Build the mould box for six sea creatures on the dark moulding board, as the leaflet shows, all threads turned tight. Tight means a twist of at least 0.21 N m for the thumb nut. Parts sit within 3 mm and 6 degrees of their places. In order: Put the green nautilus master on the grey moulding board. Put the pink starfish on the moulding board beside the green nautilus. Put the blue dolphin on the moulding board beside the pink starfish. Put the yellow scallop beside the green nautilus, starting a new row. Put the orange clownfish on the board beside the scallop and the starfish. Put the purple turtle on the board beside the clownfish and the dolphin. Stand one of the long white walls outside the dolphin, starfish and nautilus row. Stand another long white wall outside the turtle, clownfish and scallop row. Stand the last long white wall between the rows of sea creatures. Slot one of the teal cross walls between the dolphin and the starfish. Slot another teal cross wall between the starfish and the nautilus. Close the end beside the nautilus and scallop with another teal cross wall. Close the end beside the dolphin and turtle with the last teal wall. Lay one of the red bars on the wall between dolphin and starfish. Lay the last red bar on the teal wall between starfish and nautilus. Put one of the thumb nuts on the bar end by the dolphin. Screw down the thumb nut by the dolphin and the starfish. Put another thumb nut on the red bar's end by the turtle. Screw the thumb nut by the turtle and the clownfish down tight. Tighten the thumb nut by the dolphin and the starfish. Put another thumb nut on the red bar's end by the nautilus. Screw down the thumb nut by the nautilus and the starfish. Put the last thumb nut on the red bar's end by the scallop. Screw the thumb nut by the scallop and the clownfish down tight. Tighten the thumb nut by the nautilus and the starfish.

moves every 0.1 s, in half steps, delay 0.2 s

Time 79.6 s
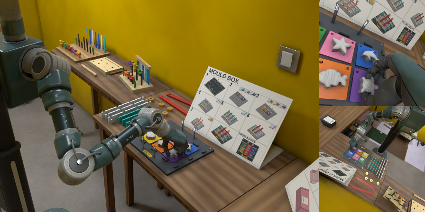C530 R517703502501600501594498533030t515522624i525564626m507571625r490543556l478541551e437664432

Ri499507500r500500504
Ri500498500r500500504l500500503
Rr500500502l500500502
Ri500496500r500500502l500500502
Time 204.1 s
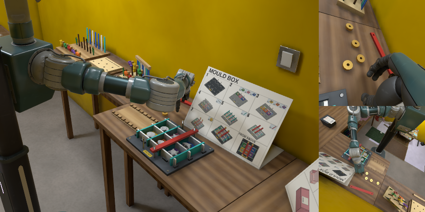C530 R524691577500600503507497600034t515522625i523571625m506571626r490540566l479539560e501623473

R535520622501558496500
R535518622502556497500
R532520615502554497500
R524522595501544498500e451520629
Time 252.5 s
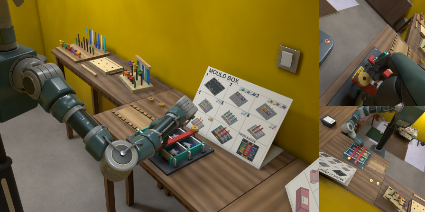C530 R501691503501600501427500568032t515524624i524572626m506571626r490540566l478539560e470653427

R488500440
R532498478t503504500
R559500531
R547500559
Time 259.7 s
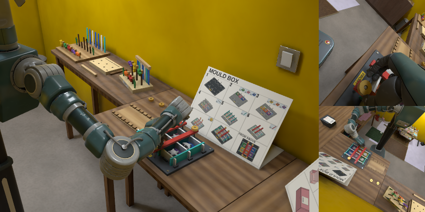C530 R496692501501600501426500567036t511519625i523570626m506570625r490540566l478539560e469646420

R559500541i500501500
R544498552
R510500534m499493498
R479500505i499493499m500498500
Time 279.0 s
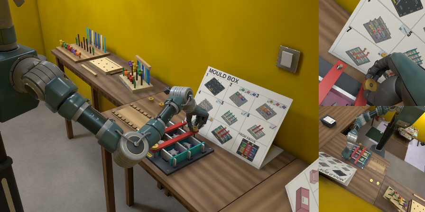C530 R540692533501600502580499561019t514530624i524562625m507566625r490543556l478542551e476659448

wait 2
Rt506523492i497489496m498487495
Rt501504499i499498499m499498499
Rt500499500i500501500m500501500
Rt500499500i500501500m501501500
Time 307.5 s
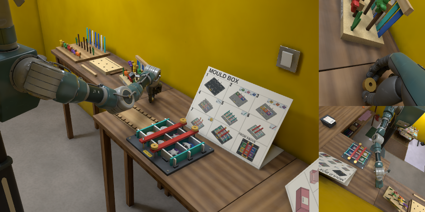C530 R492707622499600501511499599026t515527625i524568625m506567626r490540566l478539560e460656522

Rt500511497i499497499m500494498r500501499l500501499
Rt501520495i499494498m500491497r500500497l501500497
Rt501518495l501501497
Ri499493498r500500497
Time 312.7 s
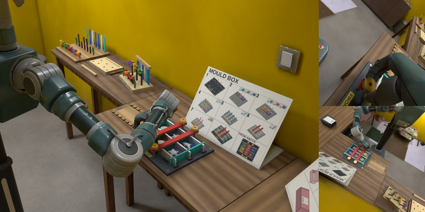C530 R486691514500600503426498568021t517529625i523565625m506565626r490543556l478542551e473647426

Rt500518494m500490496
Rt500520494i499490497m500489496
Rt500522493i499489497m500488495
Rt500511497i499495499m500494498
Rt501500500i500501500m500499500
Rt501499500m500501500
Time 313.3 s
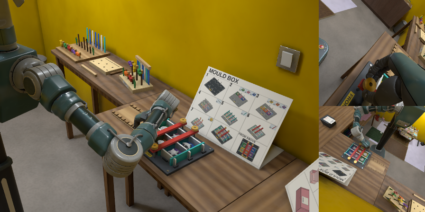C530 R486691514500600503426498568021t516529625i524565625m506565626r490543556l478542551e473647426

Rt501498500i500502500m500501500
Rt500498500i500502500m500502500
Rt500497500i500503500m500502500
Rt499496500i500504500m500504499r500499504l500498502
Rt499497500i500502500l501497503
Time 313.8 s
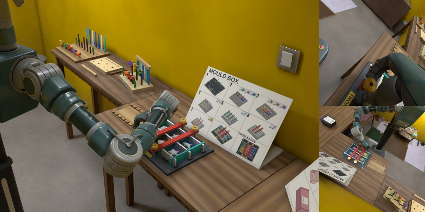C530 R486692514500600502426498568027t516526625i524568625m506568626r490543556l478542551e473647426

Rm500502499r500498507l501498505
Rt499500500
Rm500499500r500500504l500500503
Rr500500502
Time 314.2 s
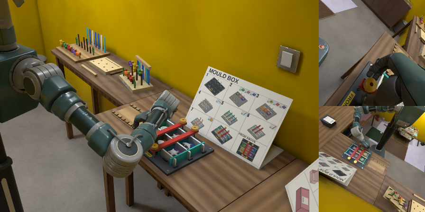C530 R486692514500600502426498568033t516523625i524570625m506571625r490541561l479539555e473647426

Rr500500502l500500502
hold
Rr500500502l500500502
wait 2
R508498513
R518496527499500497500
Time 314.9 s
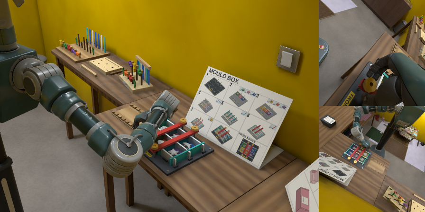C530 R486692514500600502426498568032t515523625i524570625m506570625r490541566l478539559e473647426

R510494534
R490496525498500499500
R461498485
R446500448
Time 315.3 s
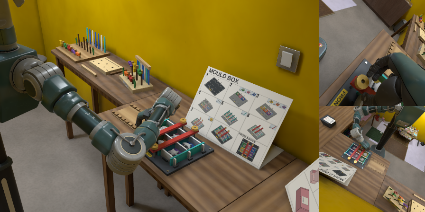C530 R488691519501600502426499568032t515523625i524570625m506570625r490541566l478539559e475649430

R470500435
R506500453t506505499
R545498502
R557500544t500501500
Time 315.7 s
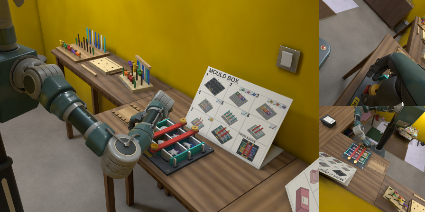C530 R482691511501600502426499568033t514522625i524570625m506570625r490541566l478539559e472645422

R537500562
R496502551m500494498
R455500505i499495499m500499500
R435498460i500499500e473482445
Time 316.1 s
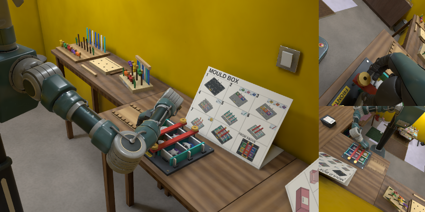C530 R490691518500600502426499567033t515524624i524572626m506571625r490541566l478539559e476647429

R461496437e463492440
R500498447t506504499e470506462
R543500494
R560500544t501500500
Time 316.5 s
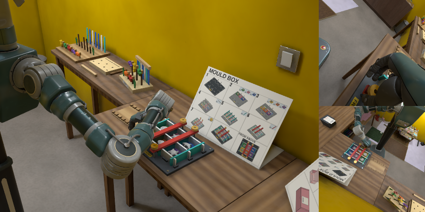C530 R482691511501600502426499567033t514522625i524570626m506570626r490541566l478539559e472646423

R538500565
R498500555m499493498
R457500506i499495499m500498499
R435498457i500499500
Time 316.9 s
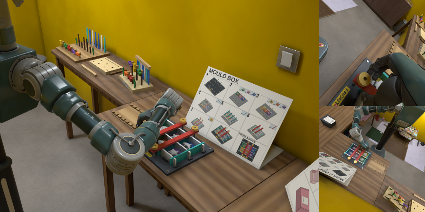C530 R490691518500600502426499567033t515523624i524572626m506571626r490541566l478539559e475649430

R460498435
R499500446500500500500t505505499m500501500
R543500494t501503500
R559500541t500501500
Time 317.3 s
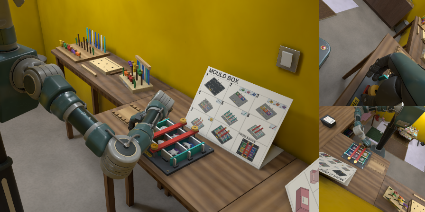C530 R482691511501600502426499568033t515522625i524570626m506570625r490541566l478539559e472646423

R540498565
R502500557m499492499
R460500511i498495499m500498500
R434498462e474484446
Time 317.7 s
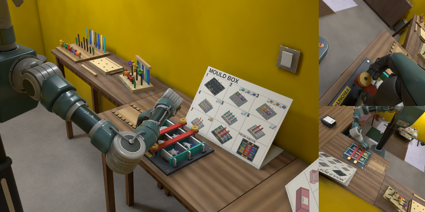C530 R490691517500600502426499568033t515524624i525572626m506571625r490541566l478539559e475647429

R456498438e463492438
R494500445e469506461
R540500489
R560500539i501501500
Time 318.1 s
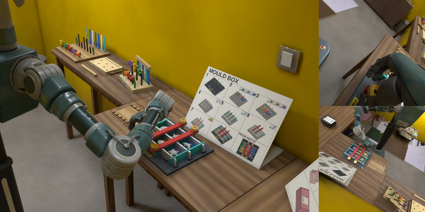C530 R482691511501600502426500568033t514522625i523570625m506570625r490541566l478539559e472646423

R541498563
R504500557i500499500m499493499
R460500511i499495500
R436500463i499498500m500499500
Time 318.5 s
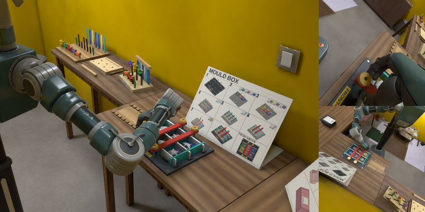C530 R490691517500600502426499568033t515523624i525573626m506571625r490541566l478539559e474649429

R456498438m500501500
R494500445m500501500
R538498487
R560500537i500501500
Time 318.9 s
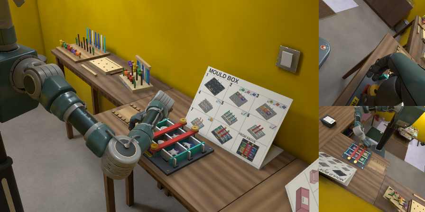C530 R482692511501600502426500568033t514522625i523570626m506570625r490541566l478539559e472647423

R541498563
R506500558m499492498
R463500518i499494499m500497499
R438498469i500498500m500499500
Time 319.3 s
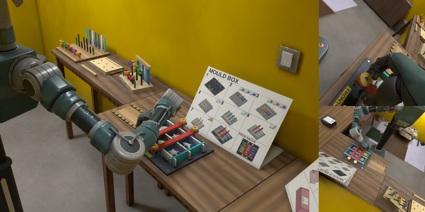C530 R490691516500600502426499567035t515523624i524575626m507572626r490541566l478539559e475647429

R452498440
R488500440m500501500
R530500477t503504500
R555500526t501501500
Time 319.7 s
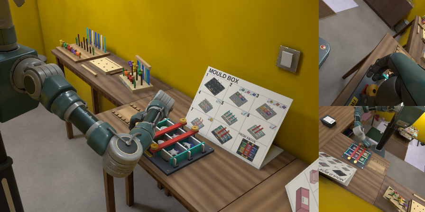C530 R482692512501600502426500568033t514522625i524570626m506570625r490541566l478539559e473645423

R549498559
R517500560m498493499
R477500533m499496500
R444500483m500499500
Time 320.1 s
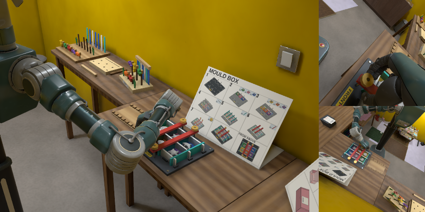C530 R490692516500600502426499568034t515524625i525574626m507572625r490541566l478539559e475645427

R443496446e470480438
R475498438e465498449
R518500464
R553500515
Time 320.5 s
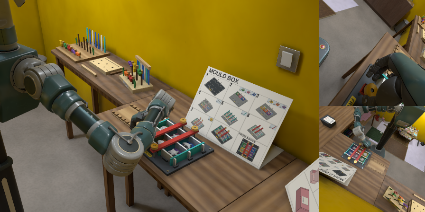C530 R482692513501600502426500568034t514521625i524570626m506570625r490541566l478539559e474645424

R554500552
R525500562
R486502541m499495499
R449500493m500499500
